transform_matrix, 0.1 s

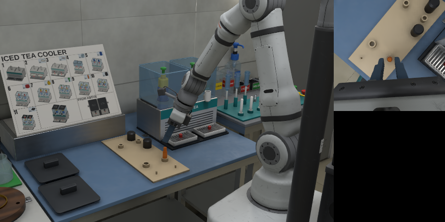R 489 12 102, 33 22 -92, 56 -83 0, 24. Camera -405 960 691, 64 -68 -35, -72 -69 2
matrix: 0.761 0.560 0.326 0.489 0.517 -0.828 0.215 0.012 0.390 0.005 -0.921 0.102; gripper: 0.024

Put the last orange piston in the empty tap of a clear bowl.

matrix: 0.762 0.560 0.325 0.489 0.517 -0.828 0.216 0.012 0.390 0.004 -0.921 0.096
